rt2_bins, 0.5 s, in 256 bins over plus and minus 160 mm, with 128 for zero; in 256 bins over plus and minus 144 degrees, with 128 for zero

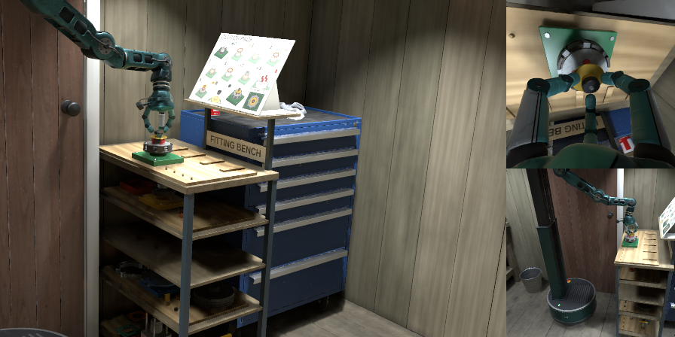R 608 -24 966, 16 25 -96, 52 80 29, 38, tips 0 -28 152, 24 14 153, -23 13 152. Base. Camera -872 -1739 1395, 74 63 -24, 66 -75 6

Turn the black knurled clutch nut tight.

0 128 128 128 128 128 129 212 128 136 128 122 124 128 133 125 129 128 128 128
